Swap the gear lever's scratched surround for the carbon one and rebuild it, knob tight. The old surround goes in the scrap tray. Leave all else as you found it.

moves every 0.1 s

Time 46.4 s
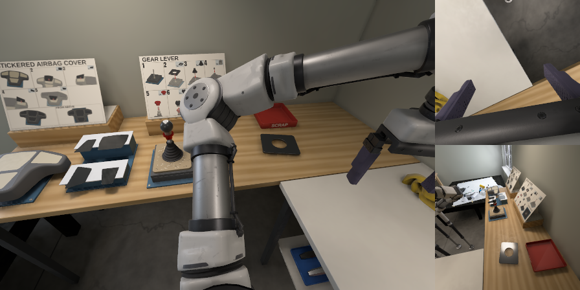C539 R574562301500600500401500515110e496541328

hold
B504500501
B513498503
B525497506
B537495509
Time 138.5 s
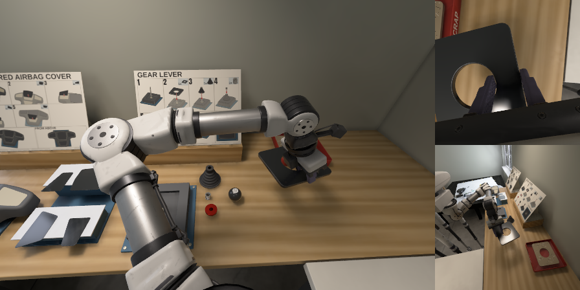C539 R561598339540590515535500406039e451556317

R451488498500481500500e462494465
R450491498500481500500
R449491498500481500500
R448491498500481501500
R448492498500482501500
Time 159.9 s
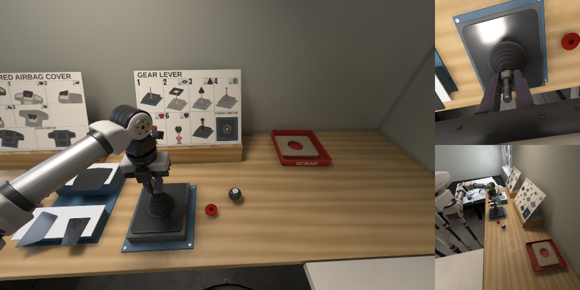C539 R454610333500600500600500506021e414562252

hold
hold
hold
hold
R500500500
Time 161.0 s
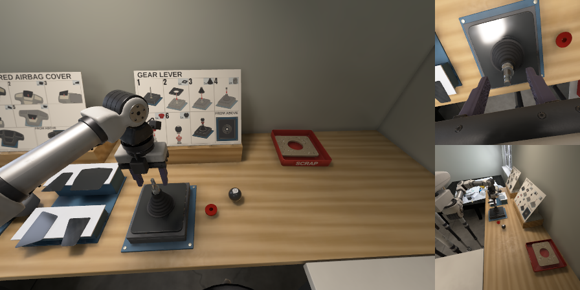C539 R454599333500600500600500506058e415558252

R514464501
R528473502
R540486502
R547497503
R550505503
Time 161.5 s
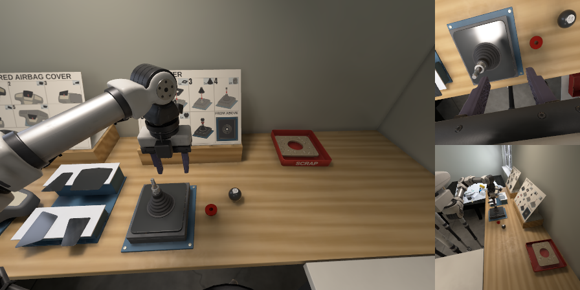C539 R470590334500600500600500505058e419548261

R549511503
R544521502
R537531501
R526539501e502513523
R516545501e499518518
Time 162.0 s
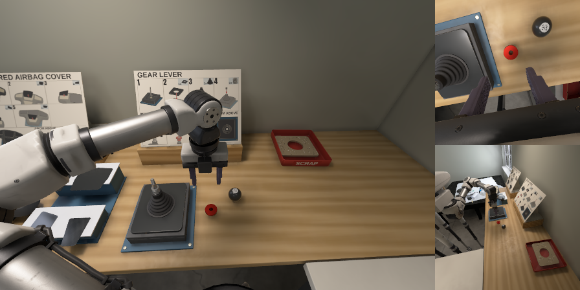C539 R492605335499600500600501506058e423547276

R508549501500500499500
R503550500
R501549499
R500545499
R501536499
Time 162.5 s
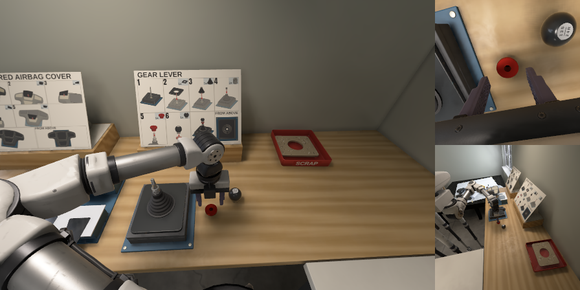C539 R493631335500600500600500506058e422558281

R500525500
R500513500
hold
hold
hold
R500510500
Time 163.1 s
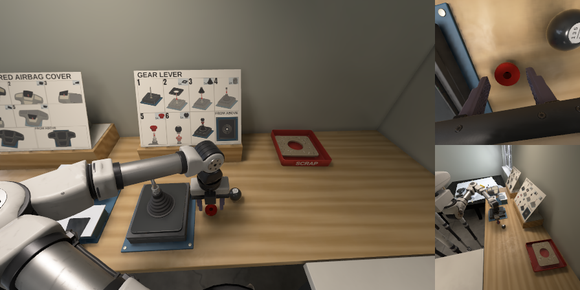C539 R494636335500600500600500506058e421561283

R500519500
R500514500
hold
R500500500
hold
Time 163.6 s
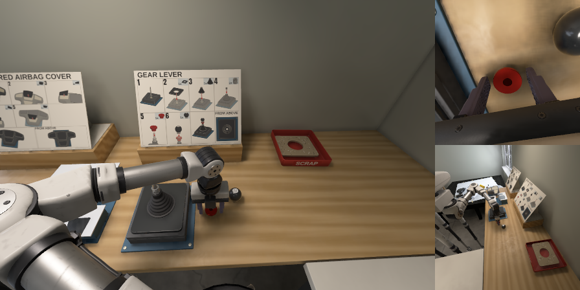C539 R493641335500600500600500506058e421564284

R500500500500500500478
hold
hold
hold
hold
hold
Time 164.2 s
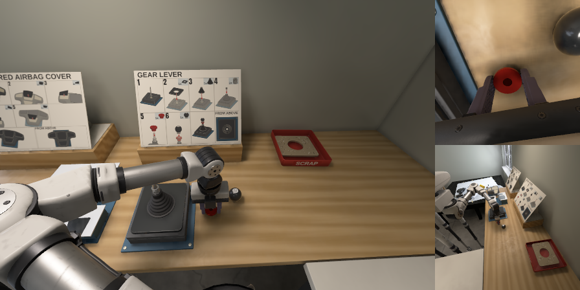C539 R493641335500600500600500506041e421564284

R500498500500500500494
R500489500
R500477500
R499463501
R499453501
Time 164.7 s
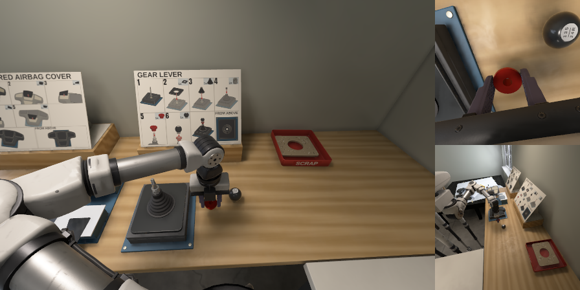C539 R493629335500600500600500506041e422559282

R499448500e503480491
R499447500
R498447500
R494448500
R485451500
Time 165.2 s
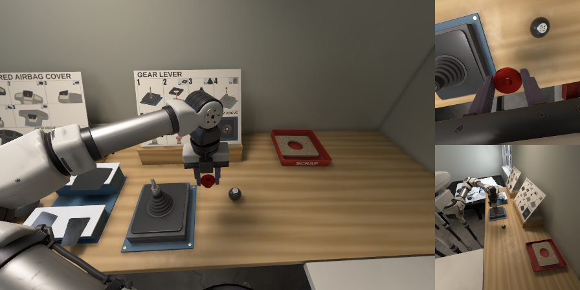C539 R492600335500600500600500505041e423547276

R475455499
R464465498
R456477498
R450488498
R448496498
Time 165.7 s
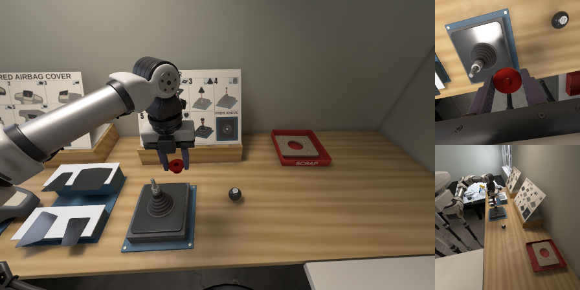C539 R469586334501600500600499506041e420547262

R450503497
R455510497
R471517498
R488520500
R498513501
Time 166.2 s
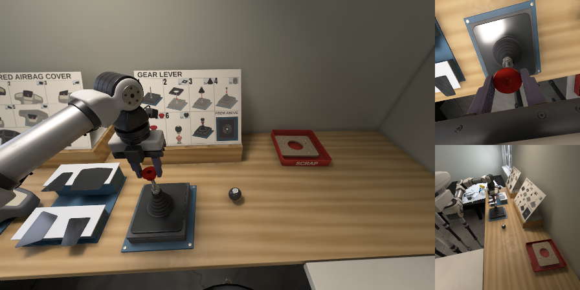C539 R453594333500600500600500506041e416554253

hold
hold
R500500500
R500502500
R500505500
R500505500
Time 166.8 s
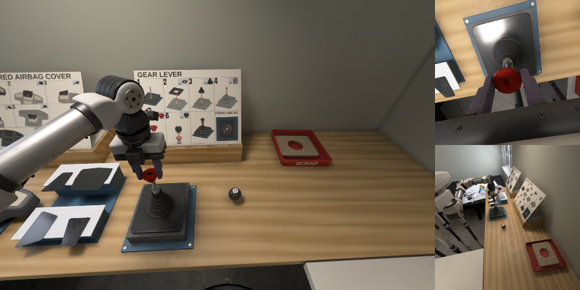C539 R453594333500600500600500506041e416555253

R500505500
R501505500
R501505500
R500505500
R500505499
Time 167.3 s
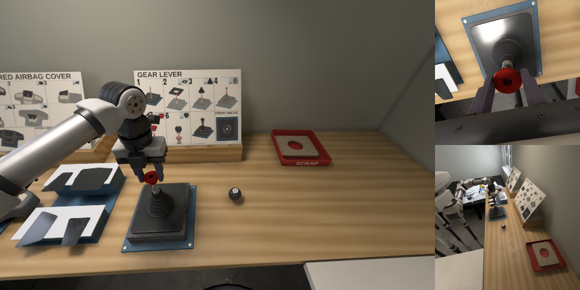C539 R454598333500600500600500506041e415556253

R500505499
R500505500
R500505500
R500505500
R500505500
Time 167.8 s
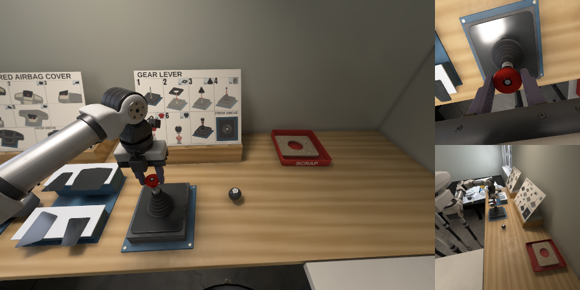C539 R454600332500600500600500506041e415558252

R500505500
R500505500
R500505500
R500505500
R500505500
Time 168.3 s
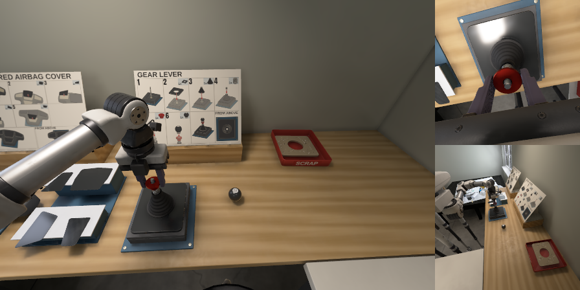C539 R454603333500600500600500506041e414559252

R500503500
R500502500
hold
hold
R500500500
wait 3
R500500500500500500523
hold
hold
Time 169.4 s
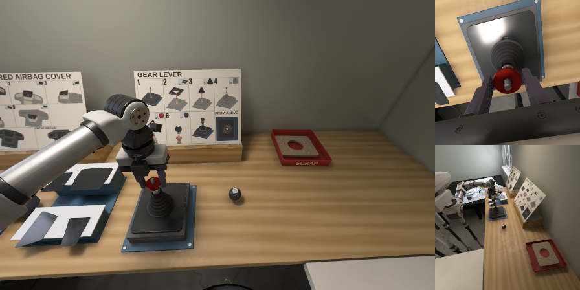C539 R453604333500600500600500506054e414559252

hold
hold
hold
R500494500
R500478500
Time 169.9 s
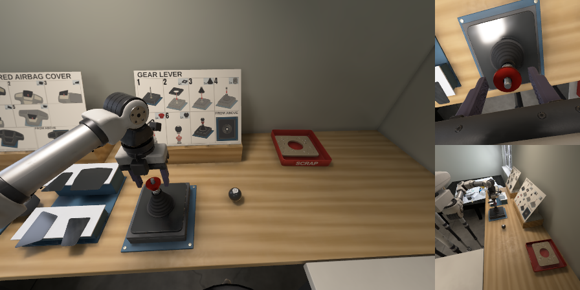C539 R454603333500600500600500506064e415559252

R505466501500496500500
R518467505500486500500
R532477508500478500500
R543489511500474500500
R549497512500473500500e511486534
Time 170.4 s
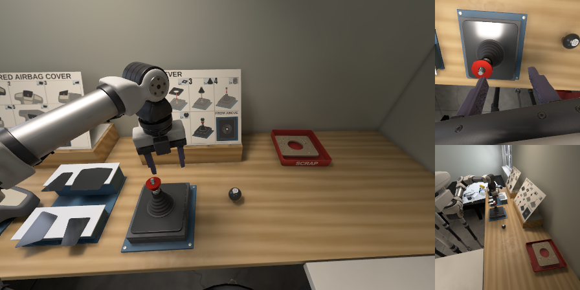C539 R469589336500600500592500538064e420546259

R550500513499474500500e510498542
R550501513500474500500e512501544
R550502512500473500500e515499542
R550505512500473500500e517499542
R548511512500474500500e519502542
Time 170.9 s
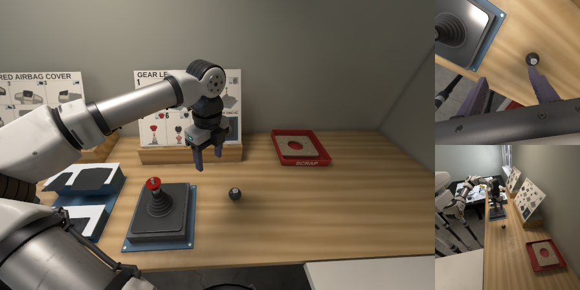C539 R496591343500600500563500577064e427544282

R545519512500474500500e518507540
R540528510500473500500e516513537
R532536508500473500500e513521533
R523543505500474500500e509520524
R516548503500475499500e506515515
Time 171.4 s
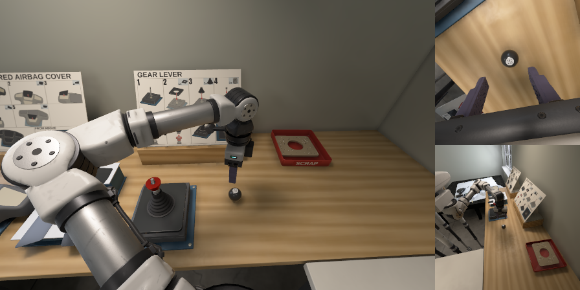C539 R514610348500600500520501598064e436552301

R508549502501476499500e502514509
R503544501501480500500
R501534500500490500500
R500522499
R500510499
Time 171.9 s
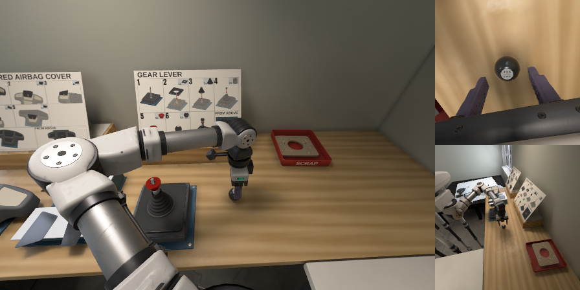C539 R515628348500600500497500600064e436558305

R500502500
hold
hold
R499507500
R499515500
R500519500
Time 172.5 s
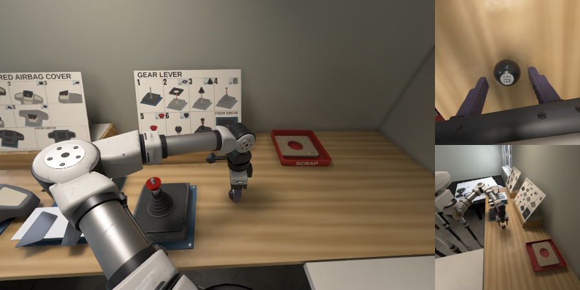C539 R515632348500600500497500600064e436560305

R500519500
R500518499
R500516499
R500509500
hold
